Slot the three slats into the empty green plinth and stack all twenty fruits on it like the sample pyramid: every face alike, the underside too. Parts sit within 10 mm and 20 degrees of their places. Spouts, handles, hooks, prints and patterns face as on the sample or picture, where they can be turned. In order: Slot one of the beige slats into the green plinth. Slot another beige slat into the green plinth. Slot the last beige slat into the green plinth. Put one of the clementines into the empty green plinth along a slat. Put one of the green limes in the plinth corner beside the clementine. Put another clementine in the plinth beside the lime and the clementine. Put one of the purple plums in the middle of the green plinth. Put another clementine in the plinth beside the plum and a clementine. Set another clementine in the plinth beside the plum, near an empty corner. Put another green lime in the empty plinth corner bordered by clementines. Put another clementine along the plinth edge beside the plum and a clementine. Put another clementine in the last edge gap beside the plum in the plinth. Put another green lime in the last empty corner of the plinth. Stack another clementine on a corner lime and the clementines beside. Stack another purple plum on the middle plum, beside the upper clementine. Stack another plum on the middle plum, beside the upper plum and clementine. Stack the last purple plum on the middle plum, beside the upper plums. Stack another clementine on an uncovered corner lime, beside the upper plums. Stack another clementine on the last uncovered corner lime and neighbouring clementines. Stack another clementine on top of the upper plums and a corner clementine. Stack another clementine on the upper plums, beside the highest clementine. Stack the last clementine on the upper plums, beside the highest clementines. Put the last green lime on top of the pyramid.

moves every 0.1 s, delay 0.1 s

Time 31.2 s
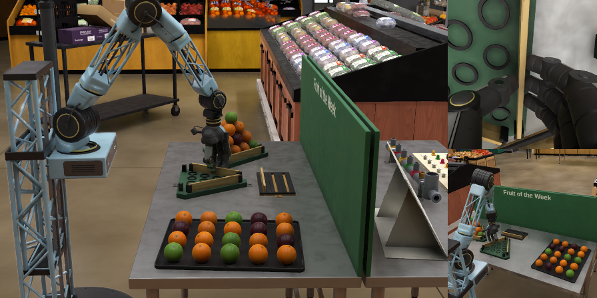C516 R488695857502600505550495586003t500485675i530510678m500511678r470511678e428534811

hold
Rt500506498i500496499m500496499r500496499
R500500500t500499500i500499500m500499500r500499500
Ri500501500m500501500r500501500
hold
Rt500500499i500501500m500501500r500501500
R500499500t500499500i500502500m500502500r500502500
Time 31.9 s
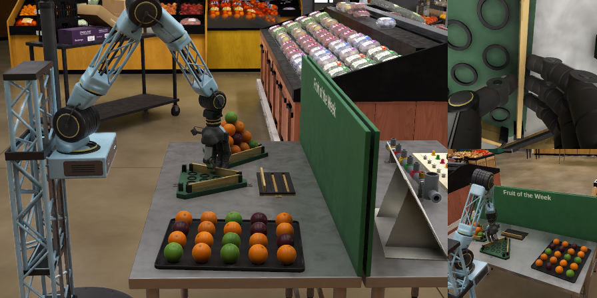C516 R488695857503600505550495586006t500483675i530512678m500512678r470512678e428534811

R500495500t500495500i500506500m500506500r500506500
R500490499t500490501i500511500m500510500r500510500
R503482498m500510500r500509500
R508477497500501500500t500495500
